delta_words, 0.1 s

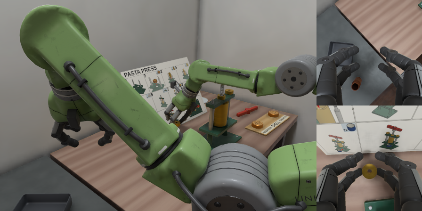R 63 453 934, -32 88 34, 73 0 68, 21, tips 18 -18 146, 18 19 146, -18 20 147, -18 -20 147. L -147 262 472, -5 86 51, 100 0 9, 38, tips 18 27 147, 18 -27 146, -18 -27 146, -18 27 146. Base. Camera 522, 0 39 92, 100 0 0

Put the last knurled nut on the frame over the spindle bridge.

R up 1 open 1t501500500i500500500m500491497r500509497 L right 0 open 1i500500500m500500500r500500500 B500500500
